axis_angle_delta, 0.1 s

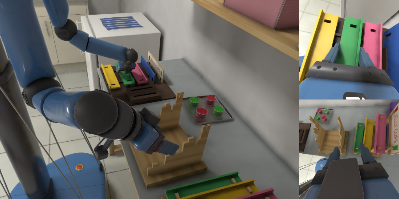R 423 -468 319, 66 29 -70, 41 -91 0, 64. L 397 359 44, -11 67 -74, 99 17 1, 59. Base. Camera 300 -854 738, 17 78 -60, 98 -18 5

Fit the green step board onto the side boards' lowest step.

right position: 0.0 0.0 0.0
left position: 0.2 -1.8 2.9; rotation: -0.33 -0.54 0.78 5.8; gripper: 4.9
base: 0.0 0.0 0.0
